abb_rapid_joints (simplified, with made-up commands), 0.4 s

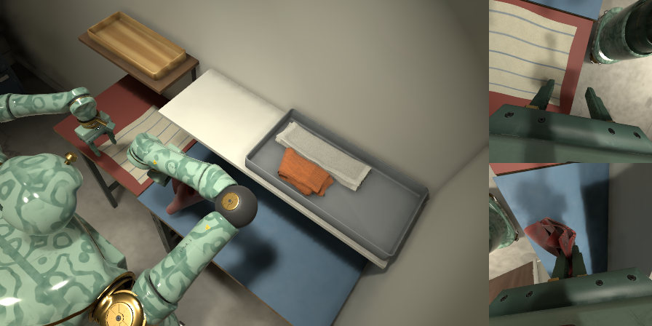R joints 123 14 -100 114 -128 108 -24, 453 -34 1018, 38 -13 -91, 92 -1 39, 9. L joints 74 73 -67 122 -124 104 -76, 410 306 905, -2 -15 -99, -100 2 1, 60. Torso joints 268. Base. Camera 96 -479 1960, 45 29 -84, 60 -80 5
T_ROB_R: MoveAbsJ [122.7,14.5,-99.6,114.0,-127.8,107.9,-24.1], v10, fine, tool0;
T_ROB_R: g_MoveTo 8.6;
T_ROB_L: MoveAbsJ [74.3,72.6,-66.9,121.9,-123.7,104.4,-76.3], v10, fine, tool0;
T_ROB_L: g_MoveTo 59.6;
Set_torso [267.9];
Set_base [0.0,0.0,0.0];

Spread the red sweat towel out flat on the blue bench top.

T_ROB_R: MoveAbsJ [128.2,14.3,-99.7,116.3,-124.3,107.1,-21.7], v80, fine, tool0;
T_ROB_R: g_MoveTo 5.2;
T_ROB_L: MoveAbsJ [74.1,74.3,-62.6,125.1,-123.5,106.5,-76.1], v80, fine, tool0;
Set_torso [231.9];
Set_base [0.1,0.0,0.0];
